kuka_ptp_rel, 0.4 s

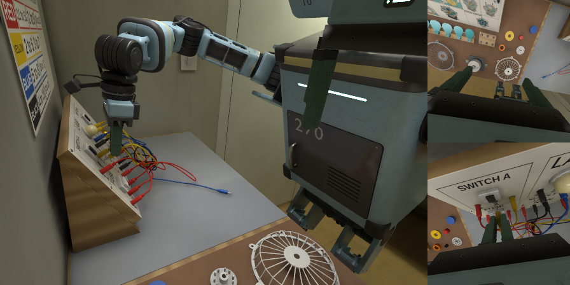R joints 131 32 -115 85 104 -74 49, 578 -200 197, 14 0 -99, 0 -100 0, 10. L joints 148 47 -98 109 122 -101 63, 398 220 369, 0 0 -100, 0 -100 0, 110. Torso joints 464. Base. Camera 621 319 441, -47 -79 -41, -87 48 7

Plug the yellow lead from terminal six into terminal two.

R: GRIP(0.4)
